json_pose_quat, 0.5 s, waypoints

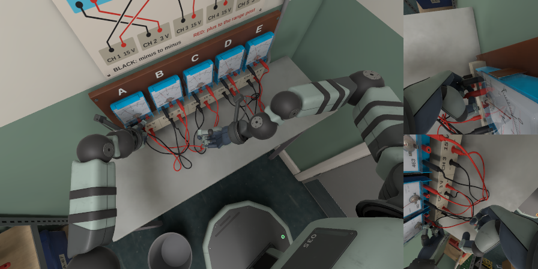R 477 -50 176, 64 77 -4, 1 -7 -100, 11, tips 14 23 90, 14 56 91, 5 36 63, -8 34 56. L 635 44 137, 49 -76 -43, 8 -45 89, 0, tips 9 -29 90, 15 -47 92, 5 -38 53, -9 -36 47. Base. Camera 290 88 762, 29 -24 -93, -66 -75 -1
{"right": {"position": [0.477, -0.050, 0.176], "rotation": [0.643, -0.686, 0.228, -0.255], "gripper": 0.011, "thumb": [0.014, 0.023, 0.090], "index": [0.014, 0.056, 0.091], "middle": [0.005, 0.036, 0.063], "ring": [-0.008, 0.034, 0.056]}, "left": {"position": [0.635, 0.044, 0.137], "rotation": [0.497, 0.828, 0.166, 0.198], "gripper": 0.000, "thumb": [0.009, -0.029, 0.090], "index": [0.015, -0.047, 0.092], "middle": [0.005, -0.038, 0.053], "ring": [-0.009, -0.036, 0.047]}, "base": [0.000, 0.000, 0.000]}

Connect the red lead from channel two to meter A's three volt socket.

{"right": {"position": [0.479, -0.050, 0.175], "rotation": [0.643, -0.686, 0.229, -0.254], "index": [0.014, 0.057, 0.091]}, "left": {"position": [0.644, 0.043, 0.140], "rotation": [0.500, 0.826, 0.166, 0.204], "thumb": [0.016, -0.046, 0.081], "index": [0.019, -0.030, 0.081]}}
